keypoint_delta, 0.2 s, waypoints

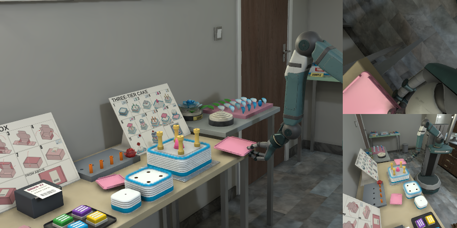R 324 632 1725, -82 8 56, 14 99 6, 0, tips 15 38 124, 24 53 125, 6 52 124. Base. Camera 1413, -1 25 97, 100 5 0

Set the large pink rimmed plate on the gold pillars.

R502477498499502501499502500t502514495i498493498m499494497 B500500500
